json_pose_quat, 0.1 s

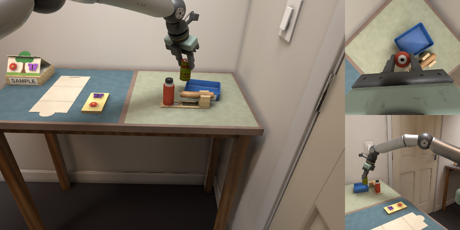R 605 -562 132, 35 -25 -90, -59 -81 0, 39. Base. Camera -255 -507 466, 84 -1 -55, 1 -100 4
{"arm": {"position": [0.605, -0.562, 0.132], "rotation": [0.068, 0.927, -0.304, 0.210], "gripper": 0.039}, "base": [0.000, 0.000, 0.000]}

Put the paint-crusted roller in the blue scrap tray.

{"arm": {"position": [0.609, -0.594, 0.117], "rotation": [0.067, 0.928, -0.298, 0.215], "gripper": 0.029}}
